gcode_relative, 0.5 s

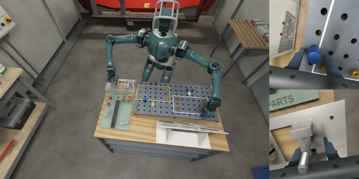R 517 -294 854, 1 0 -100, 38 -93 0, 45. L 467 587 888, 0 0 -100, -93 -38 0, 51. Base. Camera 1129 314 1915, -49 -29 -82, -48 88 -3

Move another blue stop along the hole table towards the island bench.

T1 G91 G1 X0.0 Y0.0 Z0.0 A0.0 B0.0 C0.0 S34.9
T2 G91 G1 X0.6 Y-0.4 Z-0.4 A0.0 B0.0 C0.0 S0.0
